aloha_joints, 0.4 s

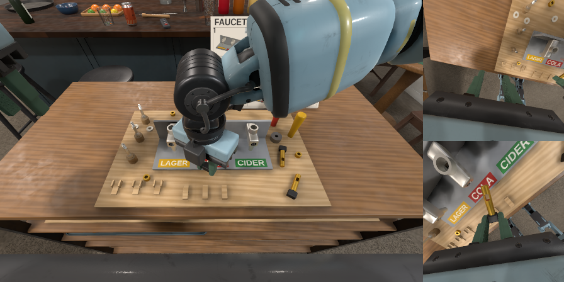R joints 141 10 -107 110 -70 71 -57, 380 10 103, 0 -1 -100, -51 -86 1, 21. L joints 152 63 -100 114 -65 104 -127, 408 316 253, 0 0 -100, 0 -100 0, 40. Torso joints 417. Base. Head 0 51. Camera 184 0 438, 63 0 -78, 0 -100 0
[2.659, 1.092, -1.737, 1.981, -1.138, 1.821, -2.220, 0.36, 2.457, 0.177, -1.872, 1.922, -1.222, 1.244, -0.990, 0.19, 0.417, 0.000, 0.000, 0.000, -0.001, 0.891]

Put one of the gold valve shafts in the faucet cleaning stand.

[2.660, 1.092, -1.736, 1.981, -1.136, 1.821, -2.219, 0.36, 2.408, -0.030, -1.765, 1.666, -1.195, 1.345, -1.443, 0.00, 0.416, 0.000, 0.000, 0.000, -0.001, 0.891]
